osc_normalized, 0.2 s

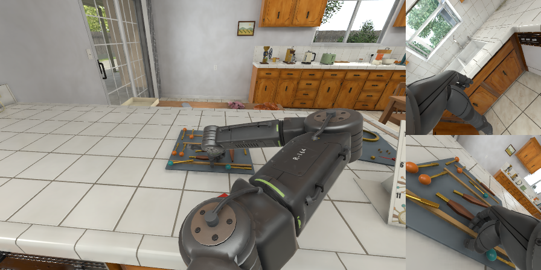R 150 -630 20, 0 0 -100, -2 -100 0, 21, tips 13 23 104, 20 55 105, 5 57 105, -8 34 56, -18 33 50. L 466 358 288, 0 0 -100, -100 0 0, 81, tips 13 10 103, 18 -89 104, 3 -90 105, -11 -90 102, -24 -88 86. Base. Head -77 30. Camera 71 -90 469, 19 -84 -50, -98 -22 0

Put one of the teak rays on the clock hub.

[-0.004, 0.032, 0.001, 0.000, 0.000, 0.000, 0.74, 0.005, 0.055, -0.012, -0.003, -0.016, -0.004, 0.003, -0.005, -0.001, 0.000, 0.002, -0.021, -0.001, 0.000, -0.013, 0.000, 0.000, 0.000, 0.000, 0.000, 0.000, -1.00, 0.000, 0.000, 0.000, 0.000, 0.000, 0.000, 0.000, 0.000, 0.000, 0.000, 0.000, 0.000, 0.000, 0.000, 0.000, 0.000, 0.000, 0.000, 0.000, 0.000]
